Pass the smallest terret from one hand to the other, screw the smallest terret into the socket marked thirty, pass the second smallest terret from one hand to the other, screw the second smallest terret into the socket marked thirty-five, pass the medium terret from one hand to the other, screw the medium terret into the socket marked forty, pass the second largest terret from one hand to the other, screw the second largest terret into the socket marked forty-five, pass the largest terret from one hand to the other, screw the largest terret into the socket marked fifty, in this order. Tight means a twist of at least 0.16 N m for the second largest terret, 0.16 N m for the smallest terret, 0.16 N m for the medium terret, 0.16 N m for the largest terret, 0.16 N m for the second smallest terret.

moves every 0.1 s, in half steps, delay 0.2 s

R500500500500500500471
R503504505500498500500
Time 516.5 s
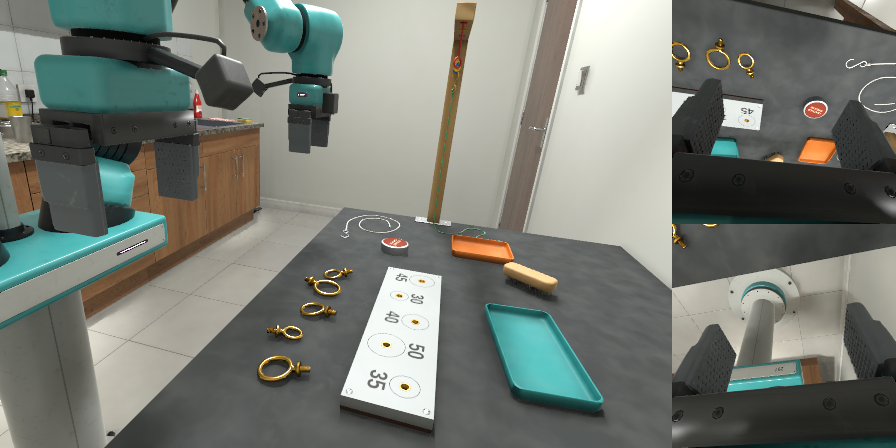C519 R462526321500600499473500404094 L490527429500600500527500596094

R508512513499496502500
R518524529501492504500
R526536542500486506500
R533546555499482508500
R540554565499478508500
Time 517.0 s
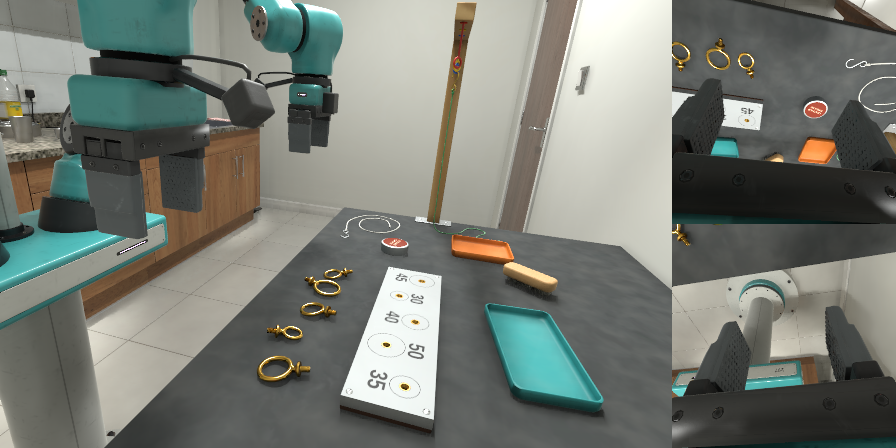C519 R465529325498600500478499402065 L490527429500600500527500596094

R541558568501478509500
R541558568501478511500
R542556566501478511500
R542556566501478509500
R539560563502478507500
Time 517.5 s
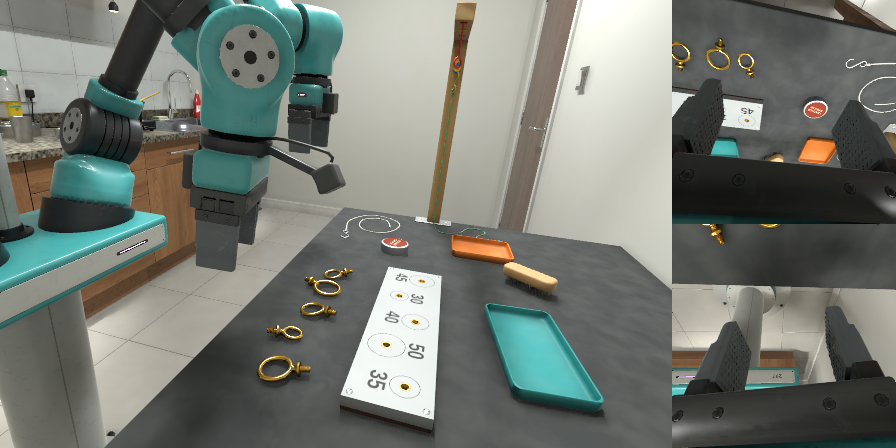C519 R476545343489599498499498400065 L490527429500600500527500596094

R535560555502482507500
R526558544502486507500
R517556526501492504500
R508546513502496501500
R503530505
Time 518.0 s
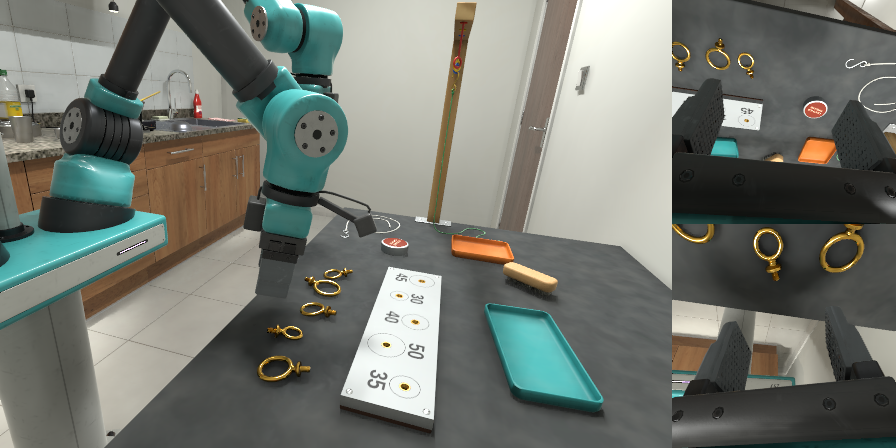C519 R485561358482598497516500401065 L490527429500600500527500596094

R500516500
hold
hold
R500500500500500500465
R498504499
R498510499
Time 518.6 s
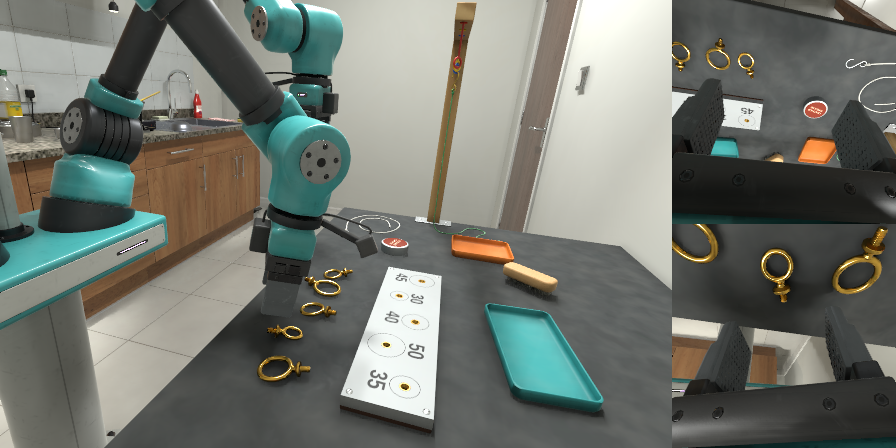C519 R485567359482598497517500401065 L490527429500600500527500596094

R496520499
R494526500
R492532499
R492534499
R494532498500502500500
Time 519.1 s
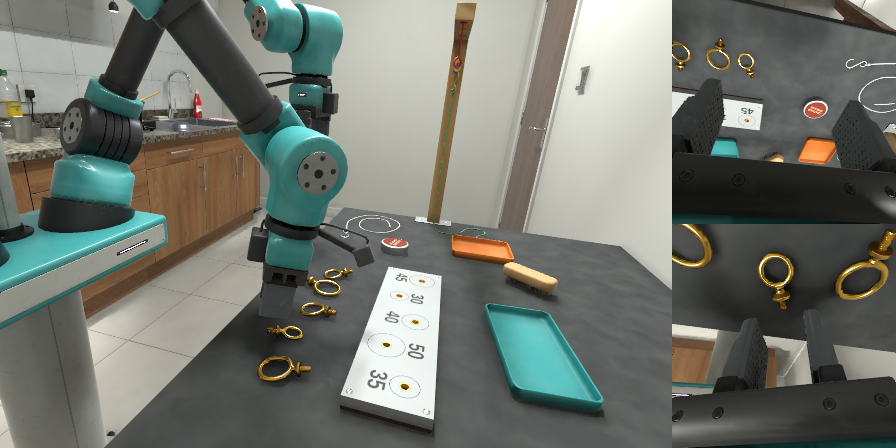C519 R485571359482598497517500401030 L490527429500600500527500596094

R494528500
R496524501
R496518499
R497512497
R498508499
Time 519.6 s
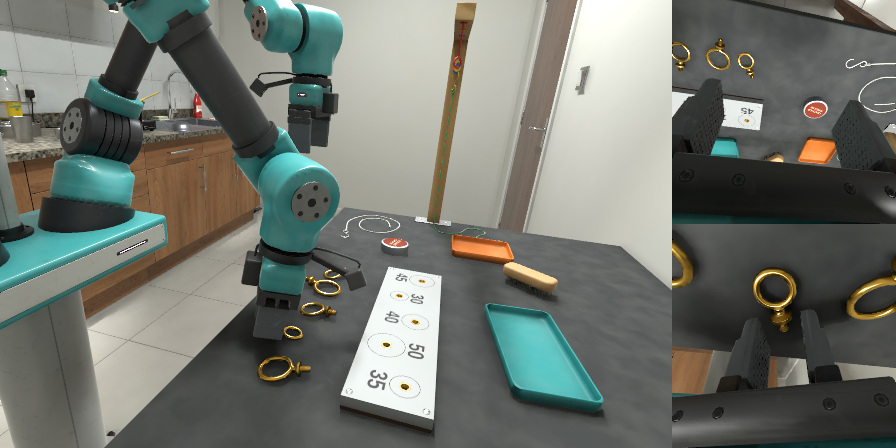C519 R483579359482598497516500401030 L490527429500600500527500596094

hold
hold
R500500500500500500470
hold
hold
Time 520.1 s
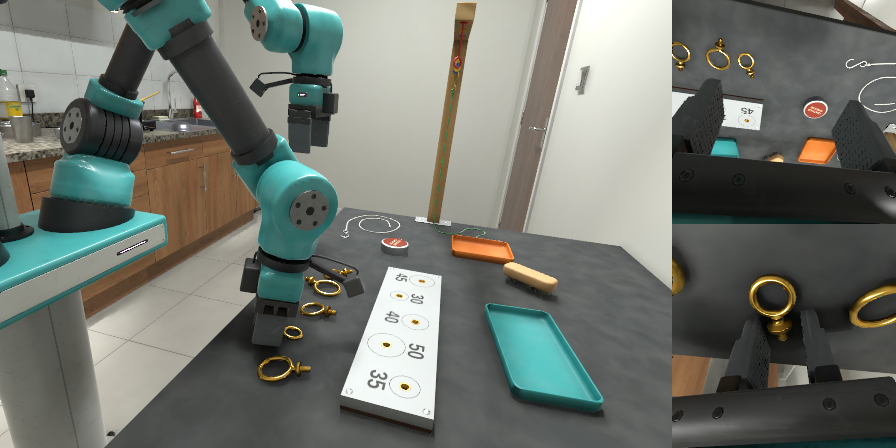C519 R482581359482598497516500401030 L490527429500600500527500596094

hold
hold
hold
R500492500 L500500500500500500460
R500480500 L501500498500498500460
R502466501500498500500 L501502492495490503461
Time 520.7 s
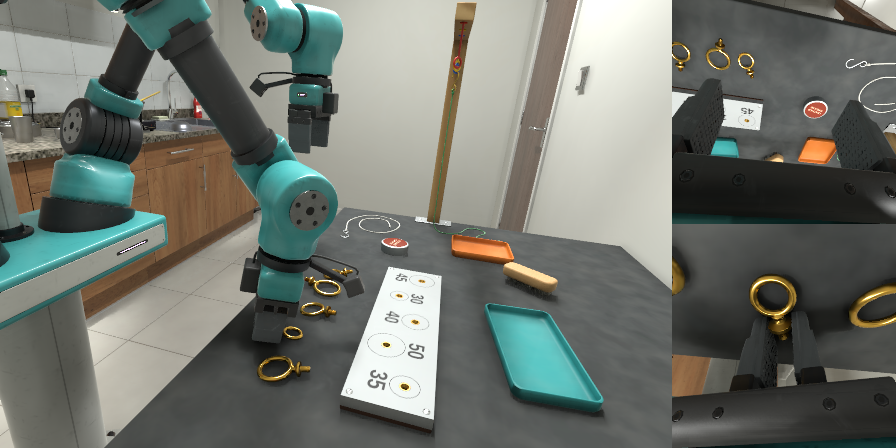C519 R482581359482598497516500401016 L490527429500600500527500596094

R502454501503496499500 L502504480490480505500
R505452506512488495500 L505506464482462509500
R509454511522476490500 L508510448475444513500
R514462517530466484500 L511512440473434519500
R517468520536458478500 L512512435471430524500
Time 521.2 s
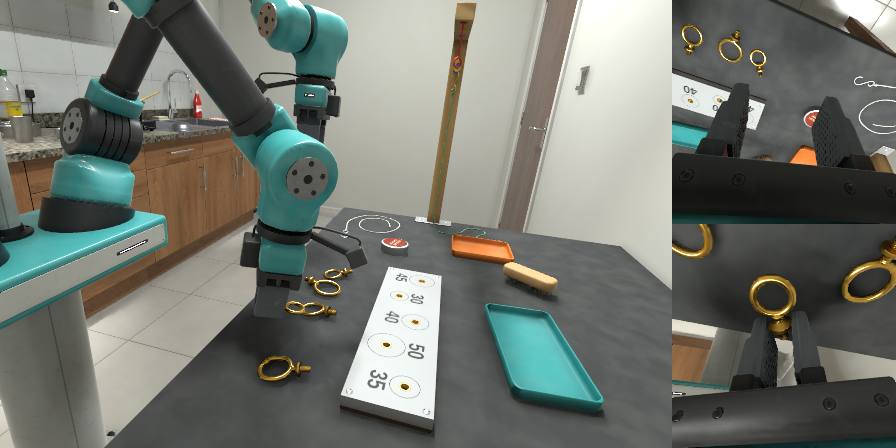C519 R483570360484599502523506403016 L491528423496599489504511599053

R519472521540454473500 L511510432471430531500
R519472521539454470500 L511510432472432535500
R519472521536454467500 L511510432473434540500
R517472520534458465500 L510508436475438540500
R517472520533458462500 L509510438478442543500
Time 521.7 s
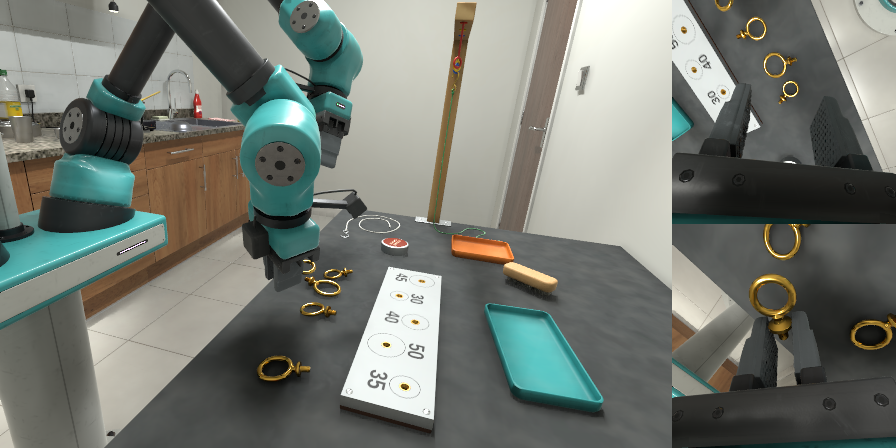C519 R488562365500595533563525427016 L494531405487590458438526574053

R517472518530460457500 L509512438479448546500
R517472518529464457500 L506516441483458541500
R514474515523468459500 L501522446486470529500
R510480514519474466500 L494532452492482518500
R508486509513484479500 L491536462
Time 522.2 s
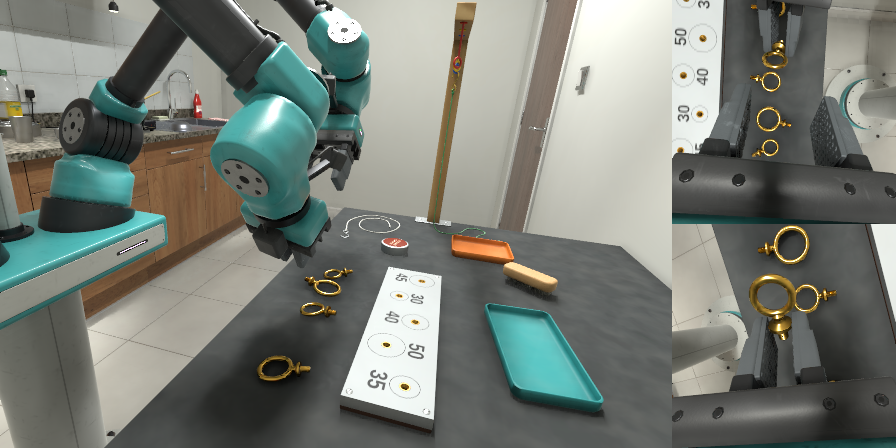C519 R492554371515578560592511462016 L496535388481573435405504532053

R505494504507492490500 L493530470
L493518481
L497508491
R498500499
hold
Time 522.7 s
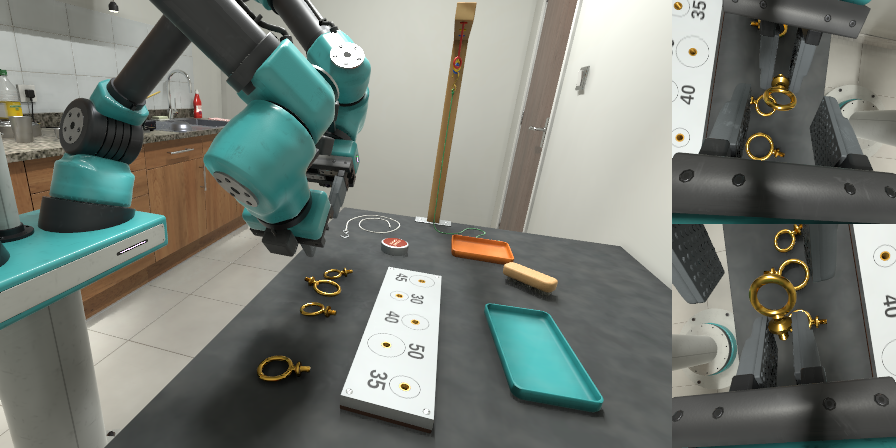C519 R493551373519571568596500473016 L495542379481571432404500527053

hold
L501504498500500500492
L499506496
L498510493500502500500
L497514489
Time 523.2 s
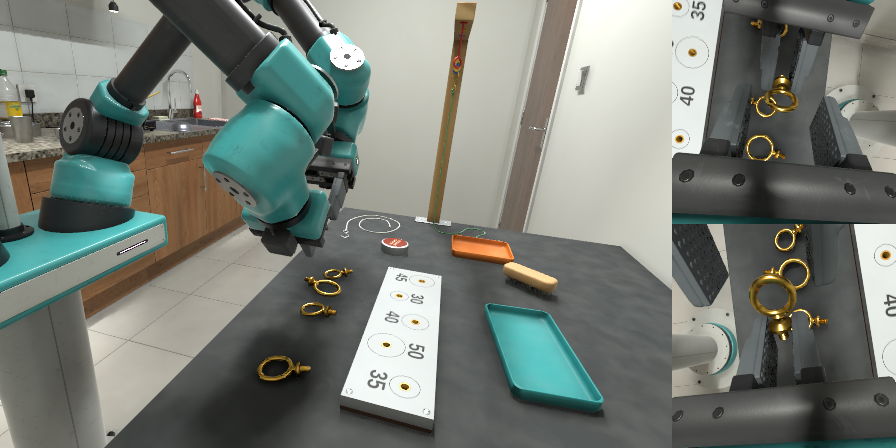C519 R493551372519571568596500473016 L495543379481571432404500527047

L498516487499502502500
L499514489499504502500
L501512492
L499506496
L499502497
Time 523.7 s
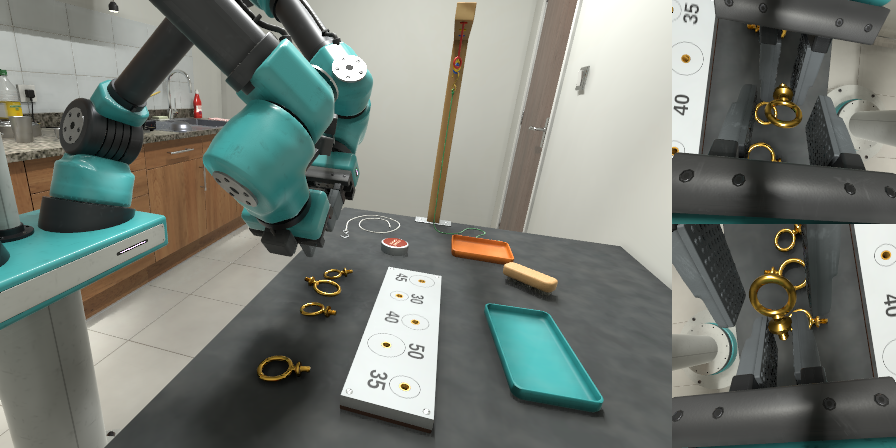C519 R493551372519571568596500473016 L494546376478571433405499530045

hold
hold
L500500500500500500460
L500500500500500500460
L500500500500500500461
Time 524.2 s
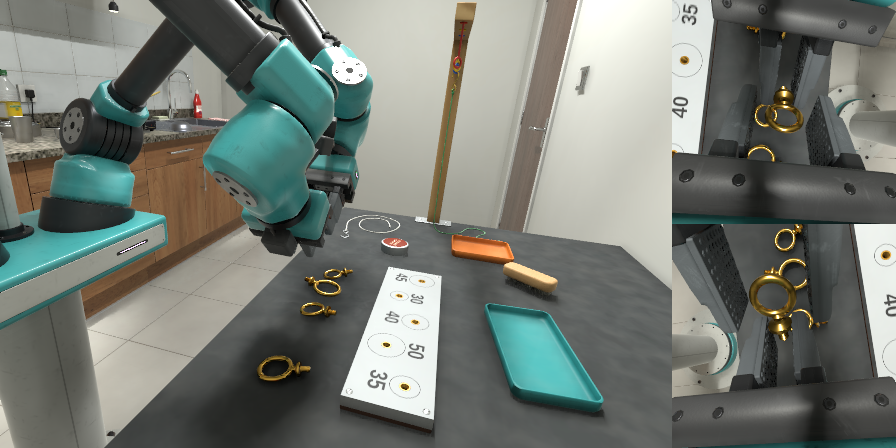C519 R493551372519571568596500473016 L494547375478571433405499530044

hold
hold
hold
R500500500500500500518
hold
hold
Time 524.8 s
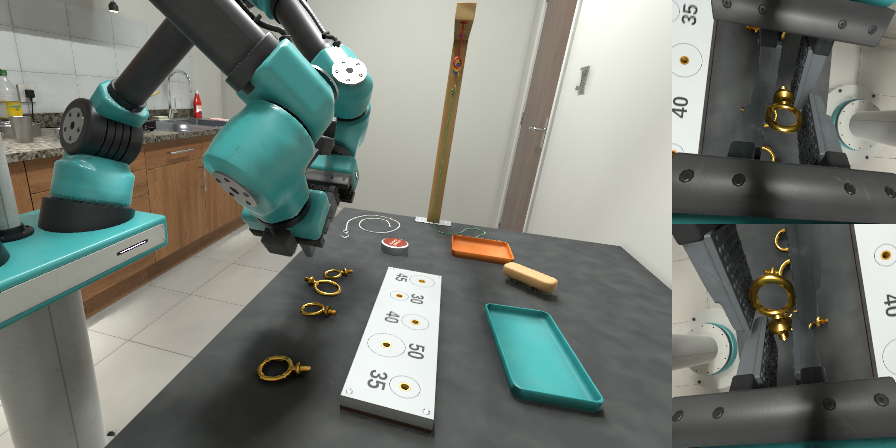C519 R493551372519571568596500473016 L494547375478571433405499530029

hold
hold
hold
R499500496 L501498503
R496498486 L501496504
R491494470 L508496507503500497500
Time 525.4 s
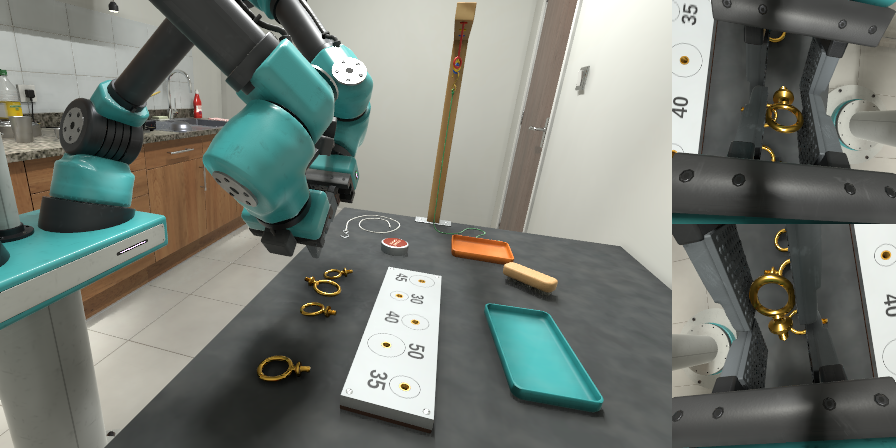C519 R493551372519571568596500473034 L494547375478571433405499530029

R482492452498500499500 L520500510510500495500
R471486438494500500523 L536506513519500493500
R459480432489500503500 L554516515530500491500
R447474429484500505500 L567526515540500487500
R437470427479500508500 L575534515545500485500
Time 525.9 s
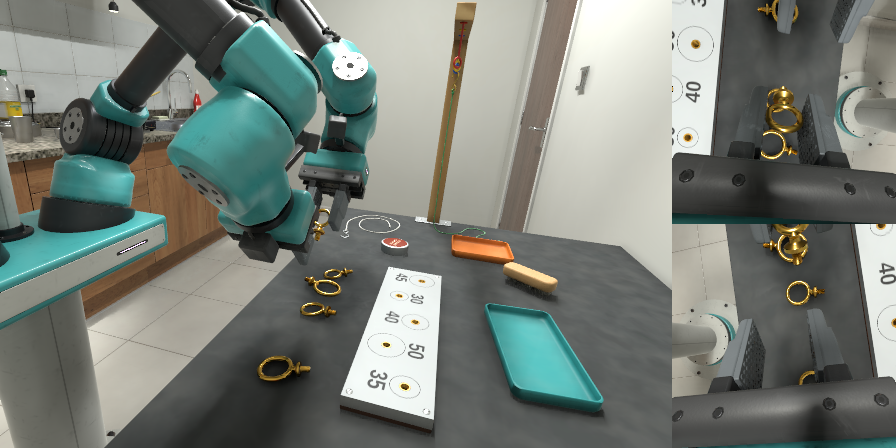C519 R488549360519573566596500473043 L500547378481578440405500530029

R431468428474500509500 L579538515545498483500
R429468427472500508500 L580540513547498484500
R430468429474500509500 L576540512545498483500
R437470436477500507500 L570542510540500486500
R449476448481500507500 L558542508533500488500
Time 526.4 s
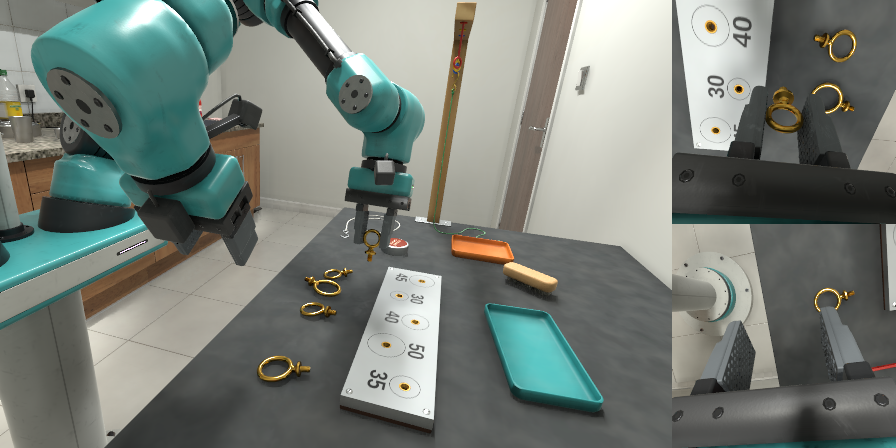C519 R470541340514586549596500472057 L521557383492597478405499530029

R465484464486498504500 L541540503522500490500
R481490479491498501500 L525532500512500495500
L511524499
R498500499499500502500 L503514499
L500504500501500498500
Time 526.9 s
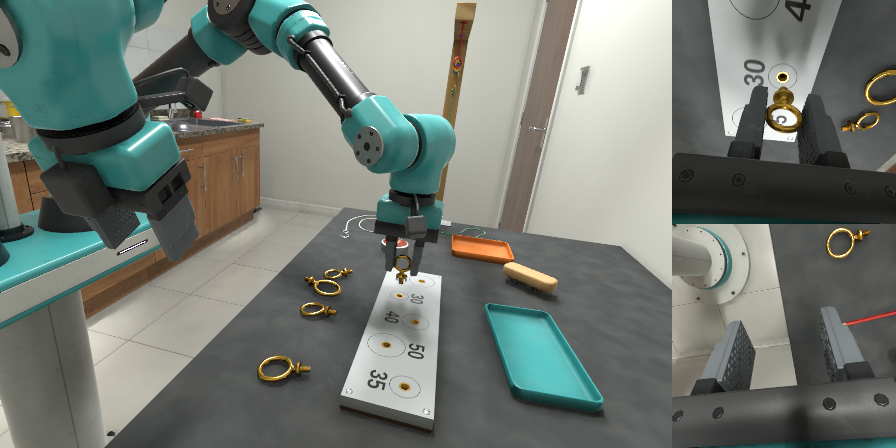C519 R460536329511592537596499473057 L532567384499600500405499530029

hold
hold
hold
L501508498499500504500
L499516497500498506500
L500518500
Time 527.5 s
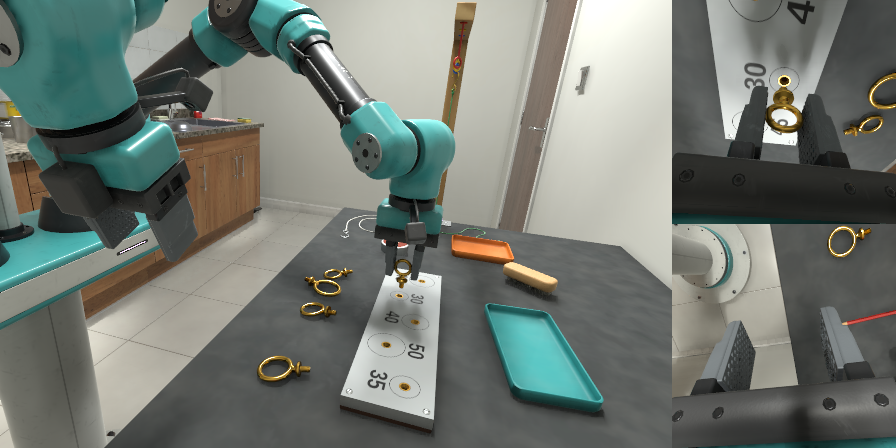C519 R460536330510592537596500473057 L532568384500600500404500530029

L501514504
L500510506
L501506504
L499504502
L499504502
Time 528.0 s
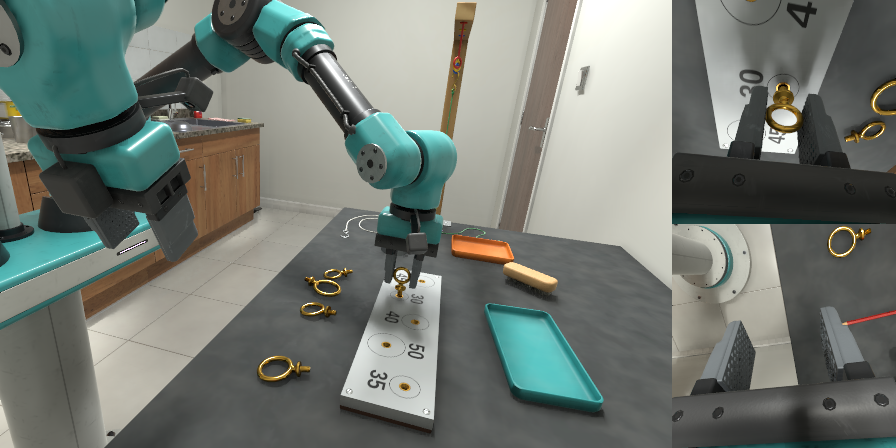C519 R460536330510592537596500473057 L532572385497600500404497529029

L501502504
hold
R500500500 L499504502
L501504498
hold
L499506502
hold
R500500500
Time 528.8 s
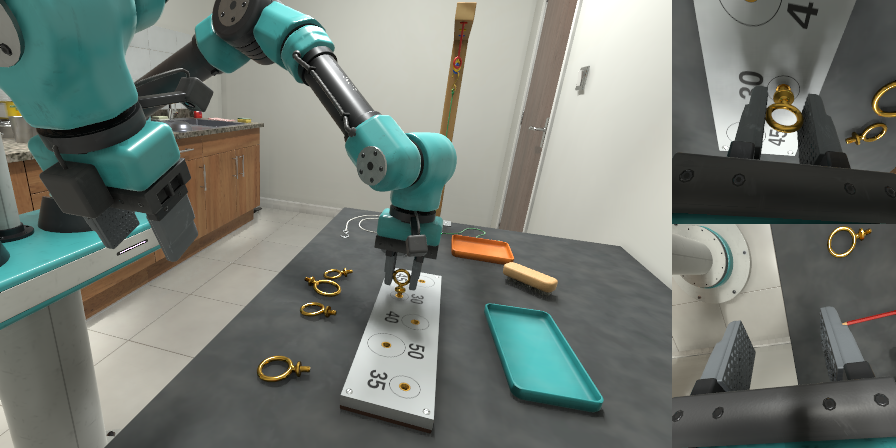C519 R460536330510592537596500473057 L532573385497600500404498529029

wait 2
L500504500500522500500
L500504500500548500500
L500502500500572500500
L503502499500590500500
L501502498500598500500
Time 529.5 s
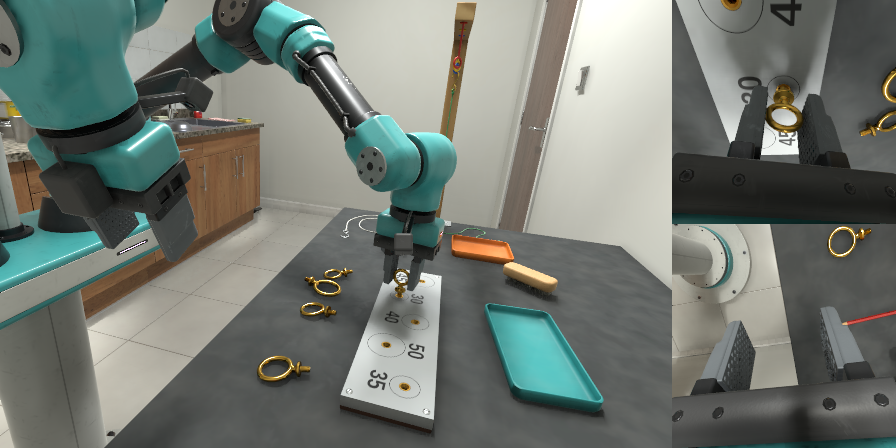C519 R460536330510592537596500473057 L533573385497600500414498551029

L501502498500600500500
L501502498500598500500
L501502498500598500500
L501504498500596500500
L501504498500600500500
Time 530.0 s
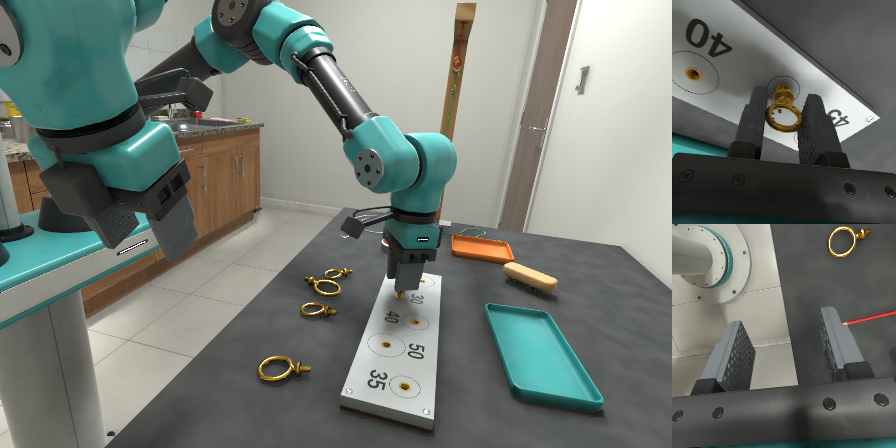C519 R460536330510592537596500473057 L533573384499600502489498599029

L501504498500598500500
L499504497500598500500
L499504497500596500500
L498504499502598501500
L498504499502598501500
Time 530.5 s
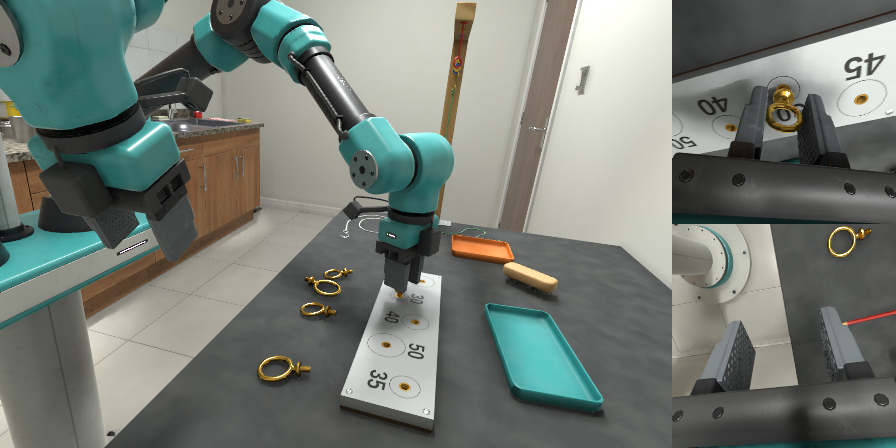C519 R460536330510592537596500473057 L533573384501600502573498568029

L498502499500596500500
L498500499500598500500
L498496499500594500500
L498494499500580500500
L498494499500558500500
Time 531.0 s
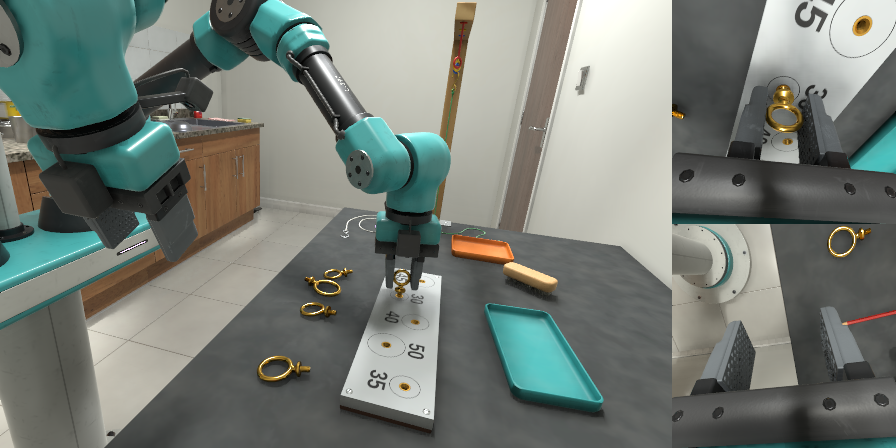C519 R460536330510592537596500473057 L532573384502600501598498481029

L498494499500532500500
hold
hold
L500494500500498500511
hold
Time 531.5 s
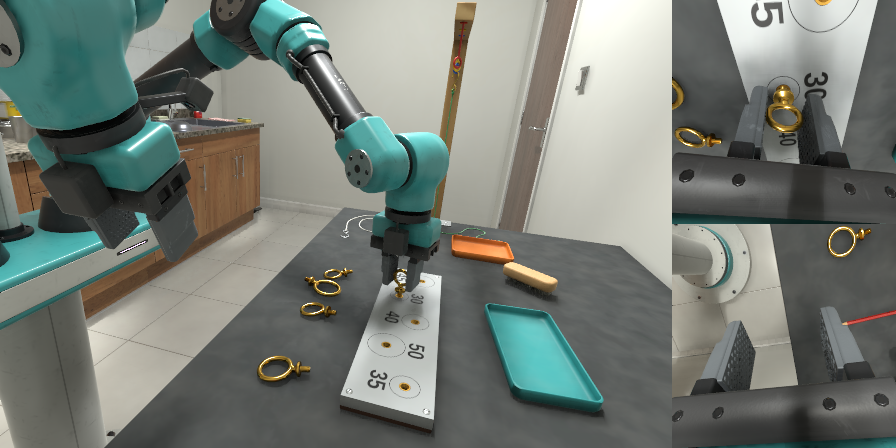C519 R460536330510592537596500473057 L532573384503600500585498447029

hold
L500494500500500500500
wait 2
L498502499500496500500
L500504500500476500500
L500504500499452502500
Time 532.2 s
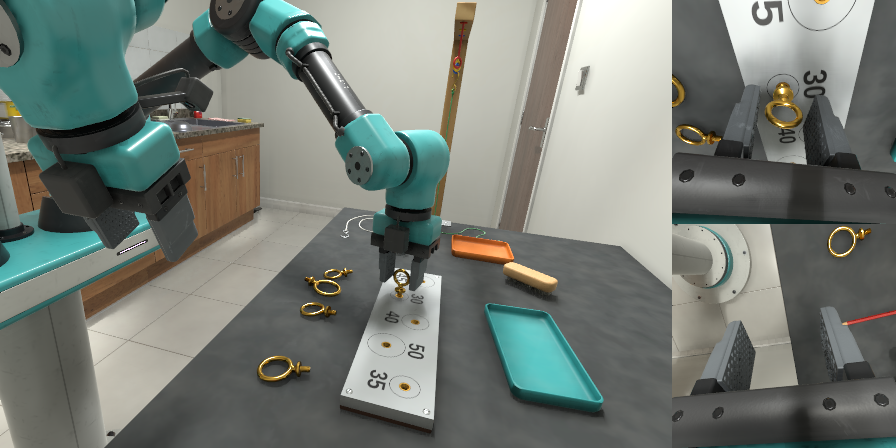C519 R460536330510592537596500473057 L532572384503600499585497447040

L502502501497428501500
L502498501498414499500
L502496501497406501500
L500496500497406501500
L499498502497406501500
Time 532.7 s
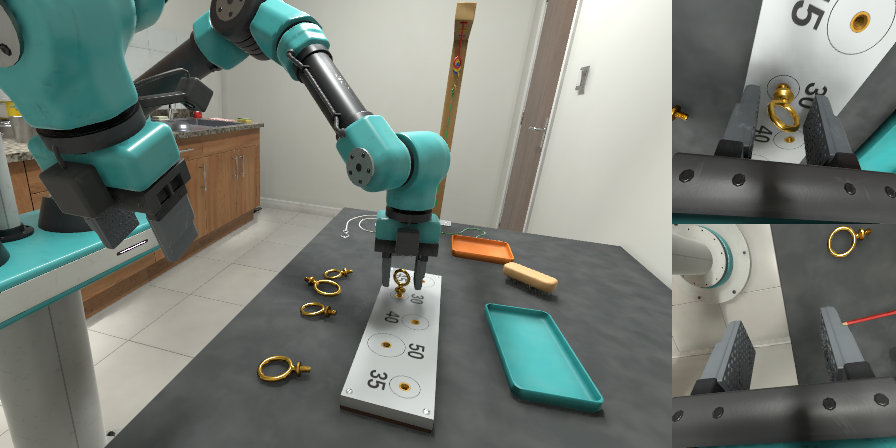C519 R460536330510592537596500473057 L532572384502600500600498496040

L500498500497406501500
L502498501500404500500
L500496500500408500500
L499496502497408501500
L499496502497404501500
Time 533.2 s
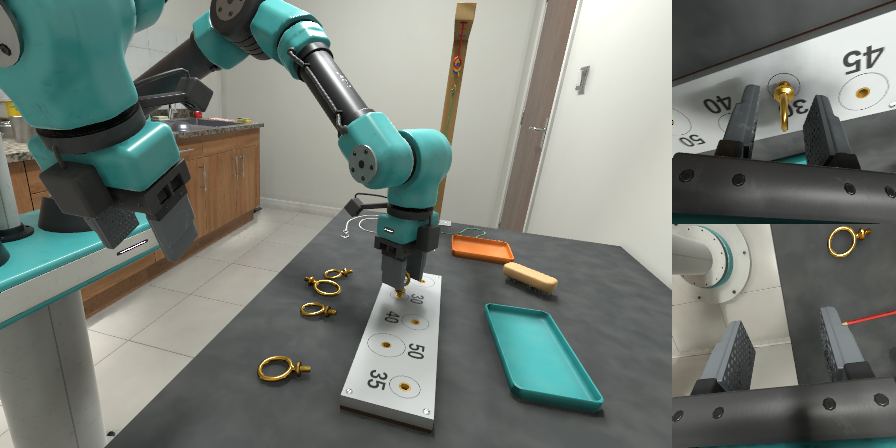C519 R460536330510592537596500473057 L533571384502600500565499576040

L500498500498406499500
L498498499498406499500
L500498500499408502500
L500498500499408502500
L500498500500406500500
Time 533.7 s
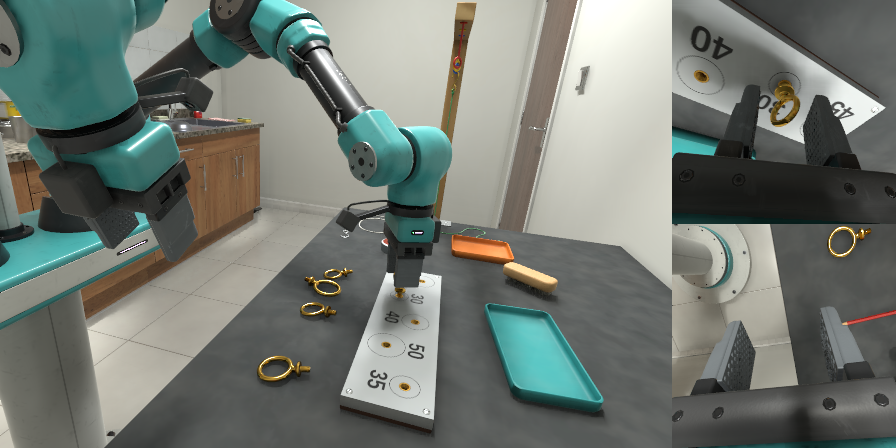C519 R460536330510592537596500473057 L532571384501600500481501598040

L500498500498406499500
L500500500498406499500
L500500500499408502500
L500500500499408502500
L500500500500408500500
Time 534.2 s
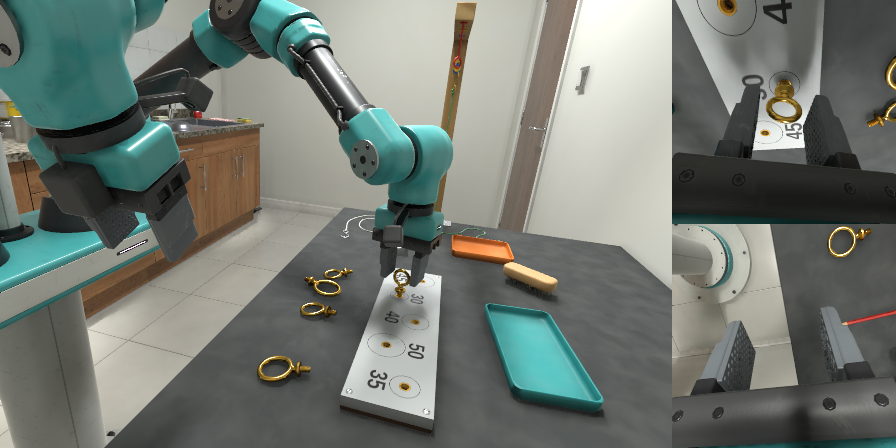C519 R460536330510592537596500473057 L532570384501600500411501546040

L500500500500406500500
L500500500500410500460
L500500500500440500500
L500500500500472500500
L500500500500490500500
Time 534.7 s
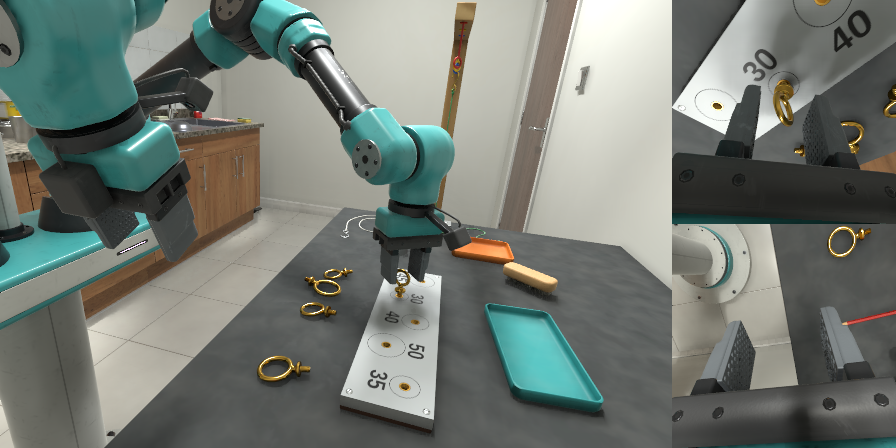C519 R460536330510592537596500473057 L532570384500600500408500461034

hold
L500500500500500500500
hold
L500500500500508500500
L500500500500544500500
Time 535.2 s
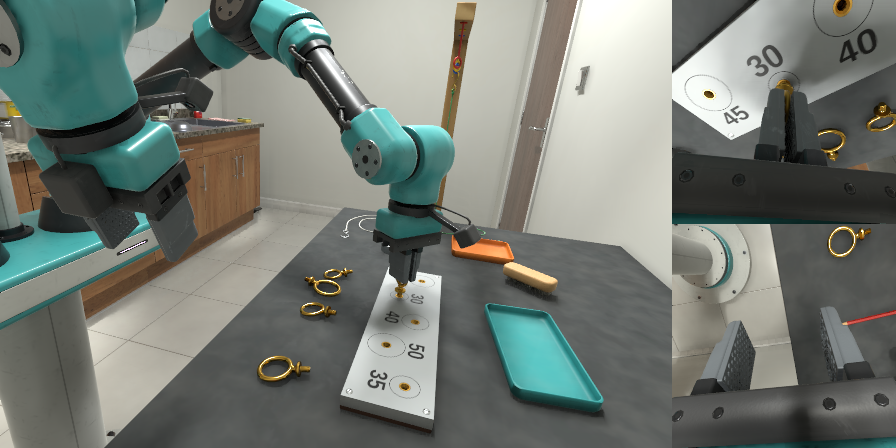C519 R460536330510592537596500473057 L532570384500600500414500449005

L500500500500584500500
L500500500500600500500
L500500500500602500500
L500500500500604500500
L500500500500606500500
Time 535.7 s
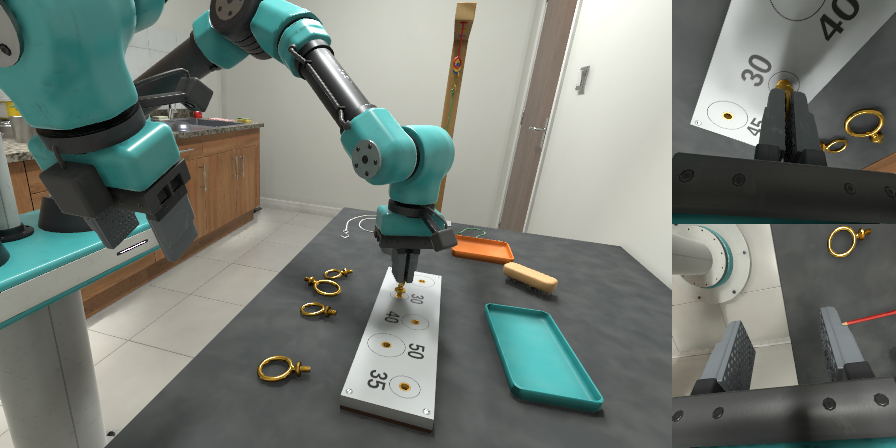C519 R460536330510592537596500473057 L532570384500600500400500500005

L500500500500606500500
L500500500500604500500
L500500500500604500500
L500500500500604500500
L500500500500604500500
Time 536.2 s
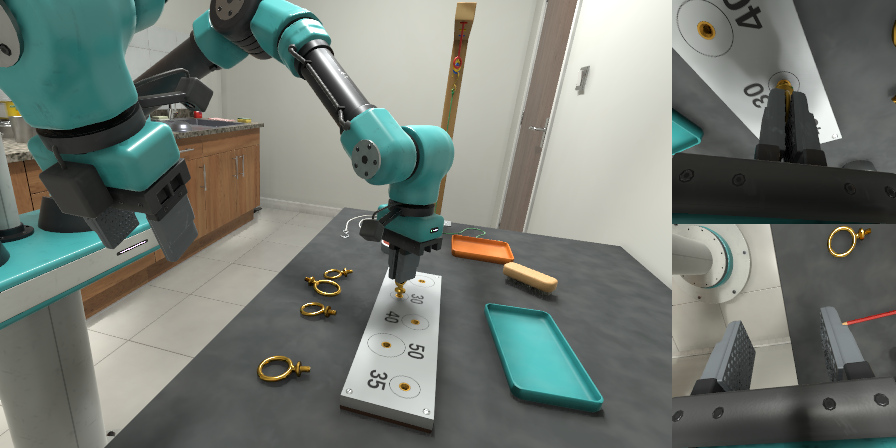C519 R460536330510592537596500473057 L532570384500600500446500584005

L500500500500604500500
L500500500500604500500
L500500500500604500500
L500500500500604500500
L500500500500604500500
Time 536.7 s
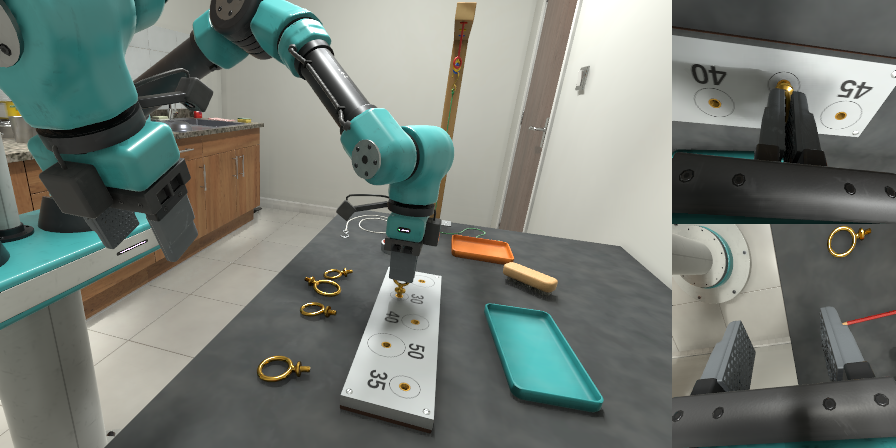C519 R460536330510592537596500473057 L532570384500600500541500591005

L500500500500604500500
L500500500500604500500
L500500500500604500500
L500500500500604500500
L500500500500606500500
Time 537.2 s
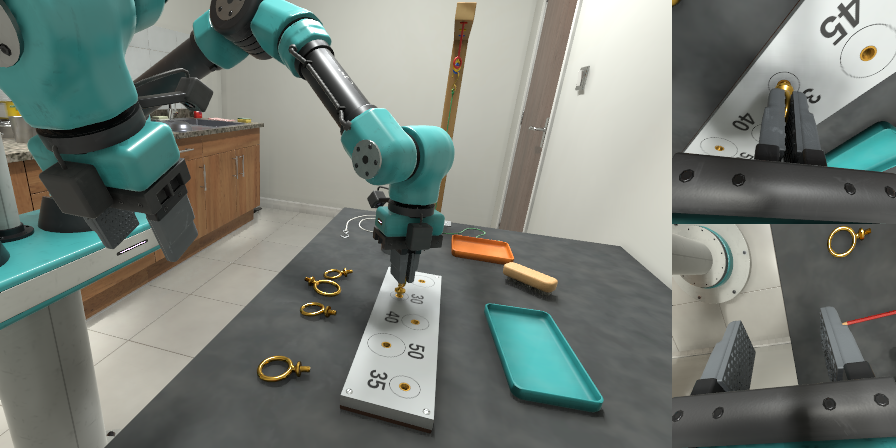C519 R460536330510592537596500473057 L532570384500600500599500515005

L500500500500604500500
L500500500500604500500
L500498500500604500500
L500498500500604500500
L500498500500606500500
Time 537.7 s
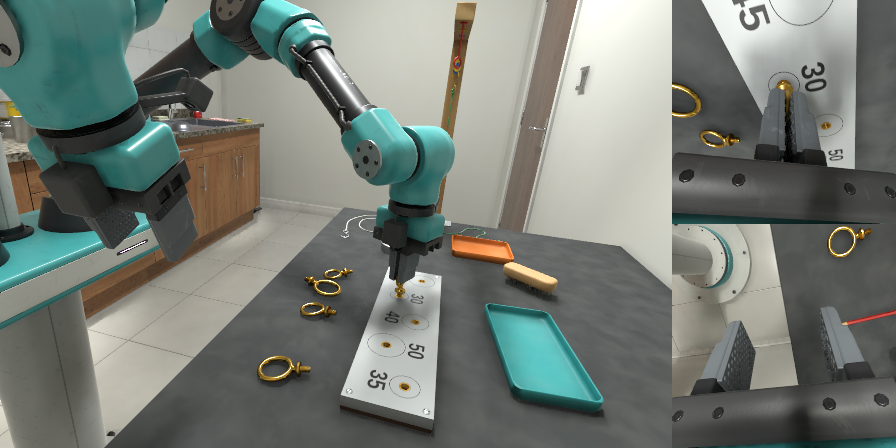C519 R460536330510592537596500473057 L532570384500600500567500425005

L500498500500604500500
L500498500500604500500
L500498500500604500523
L500498500500580500500
L500498500500540500500
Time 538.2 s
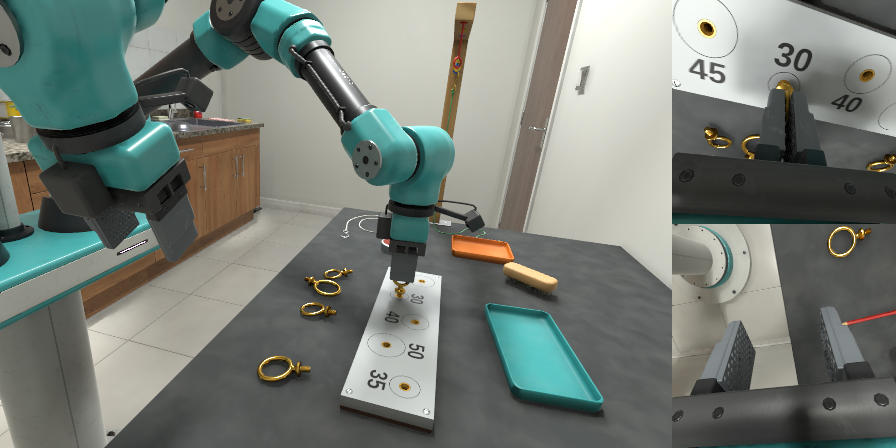C519 R460536330510592537596500473057 L532570384500600500473500404005

L500500500500514500500
hold
hold
L500502500500454500510
L500502500500410500500
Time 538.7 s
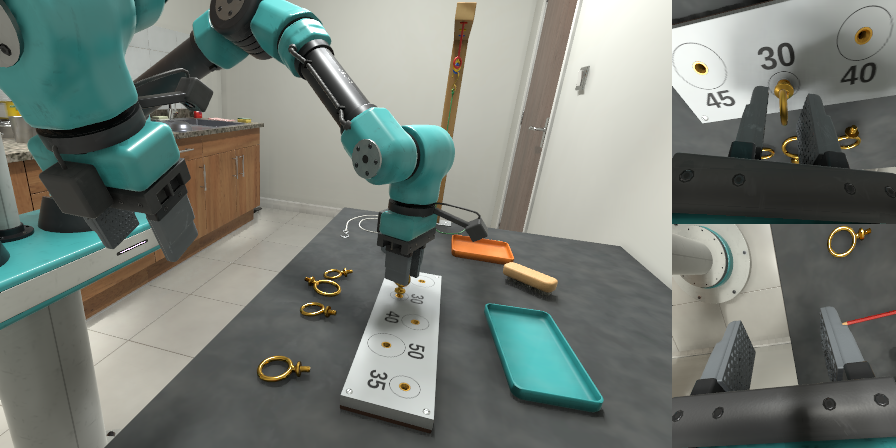C519 R460536330510592537596500473057 L532570384500600500439500421028

L500500500500396500500
L500500500500398500500
L500500500500396500500
L500500500500396500500
L500500500500396500500
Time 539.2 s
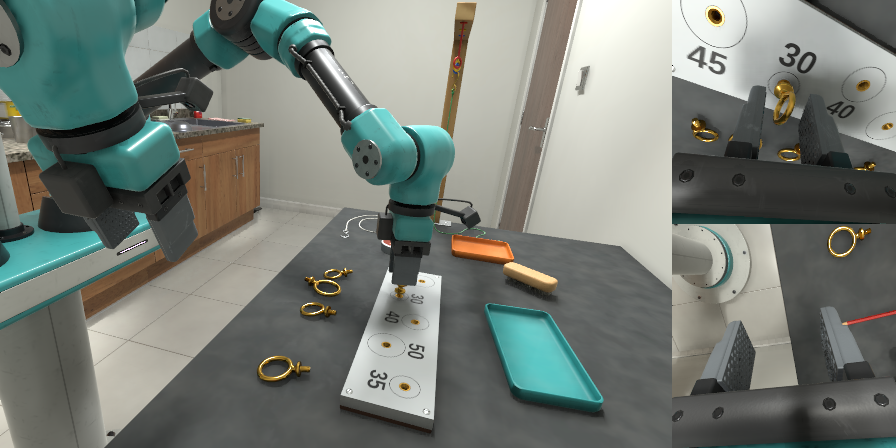C519 R460536330510592537596500473057 L532570384500600500508500400036

L500500500500396500500
L500500500500394500500
L500500500500394500500
L500500500500396500500
L500500500500398500500
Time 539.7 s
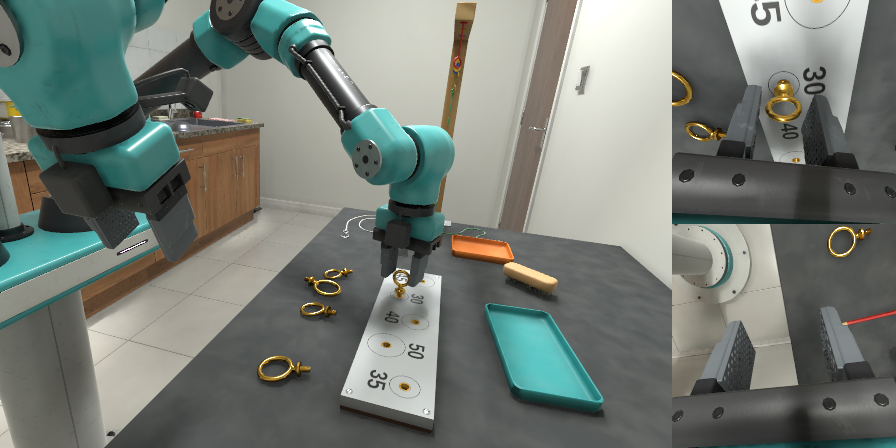C519 R460536330510592537596500473057 L532570384500600500588500452038

L500500500500396500500
L500500500500394500500
L500500500500398500500
L500500500500396500500
L500500500500396500500
